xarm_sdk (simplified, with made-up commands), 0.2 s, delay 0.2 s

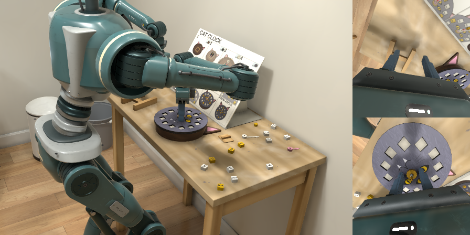R 334 -43 840, 0 0 -100, 51 86 0, 39. L 367 214 879, -1 0 -100, 42 -91 0, 60. Base. Camera -382 -1105 1519, 48 74 -47, 85 -53 4
right.set_servo_cartesian([333.5, -42.5, 839.5, -179.9, 0.3, 149.2])
right.set_gripper_position(301)
left.set_servo_cartesian([366.9, 214.3, 878.5, -179.9, 0.5, 24.9])
left.set_gripper_position(463)
base.move(0.0, 0.0, 0.0)

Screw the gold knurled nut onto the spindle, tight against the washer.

right.set_servo_cartesian([333.3, -42.5, 839.9, -179.6, 0.0, 203.3])
